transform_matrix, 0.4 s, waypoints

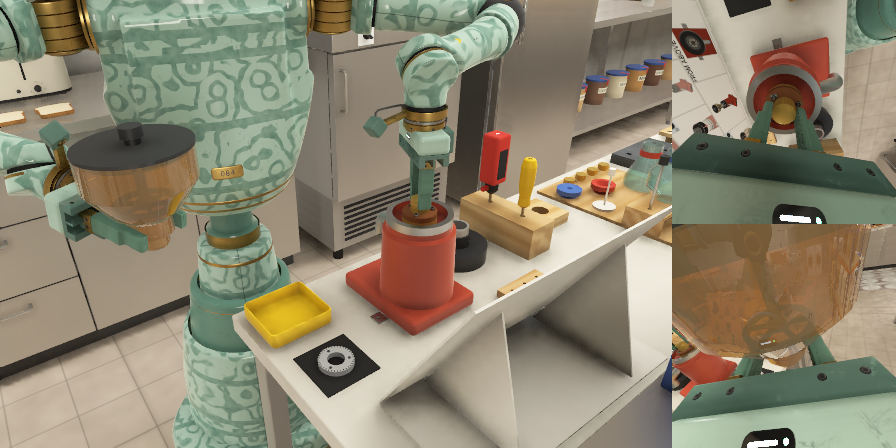R 516 -103 1080, 69 70 -18, 71 -70 1, 52. L 379 294 992, 1 0 -100, -99 11 -1, 31. Base. Camera 1086 -38 1374, -85 22 -49, 27 96 -3
right matrix: 0.123 0.710 0.694 0.516 0.132 -0.704 0.697 -0.103 0.983 0.006 -0.181 1.080; gripper: 0.052
left matrix: -0.109 -0.994 0.010 0.379 -0.994 0.109 -0.001 0.294 0.000 -0.010 -1.000 0.992; gripper: 0.031
base: 0.000 0.000 0.000

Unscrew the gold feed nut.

right matrix: 0.123 0.710 0.693 0.517 0.131 -0.704 0.698 -0.104 0.984 0.005 -0.180 1.080; gripper: 0.041
left matrix: 0.020 -1.000 0.005 0.379 -1.000 -0.020 -0.011 0.289 0.012 -0.005 -1.000 0.993; gripper: 0.000
